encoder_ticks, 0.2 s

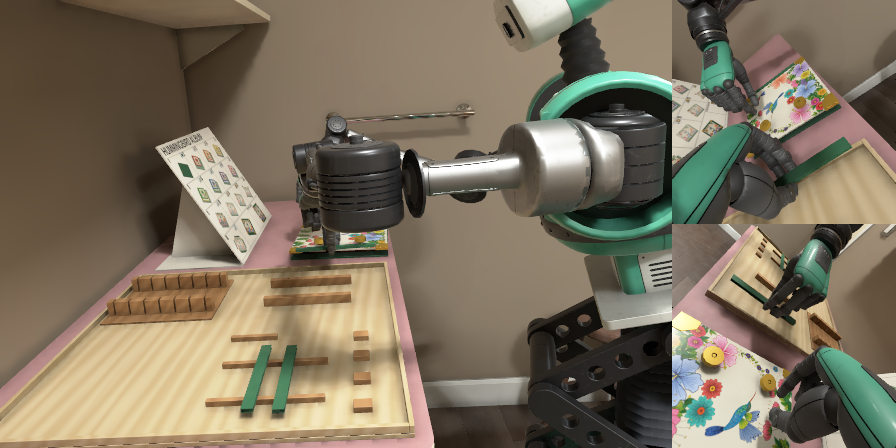R joints 67 33 -22 71 83 -97 -73, 618 -229 65, 13 9 -99, 0 100 9, 4, tips 15 33 124, 16 61 126, 7 43 74, -10 41 66, -21 39 60. L joints 104 28 -91 94 93 -49 -7, 537 -65 61, 1 -4 -100, -32 95 -4, 9, tips 15 -34 124, 24 -57 125, 6 -58 125, -10 -43 56, -22 -42 51. Torso joints 143. Base. Camera 183 928 385, 31 -91 -26, -95 -31 -7
2813,2424,1801,2857,2988,940,1216,4,15,33,124,16,61,126,7,43,74,-10,41,66,-21,39,60,3232,2369,1009,3121,3110,1486,1973,9,15,-34,124,24,-57,125,6,-58,125,-10,-43,56,-22,-42,51,143,0,0,2048

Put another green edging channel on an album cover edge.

2823,2418,1799,2825,2983,947,1204,4,15,33,124,16,61,126,7,43,74,-10,41,66,-21,40,60,3249,2292,979,3087,2997,1511,2168,0,17,-56,116,22,-47,122,5,-48,121,-10,-43,56,-21,-42,51,143,0,0,2048
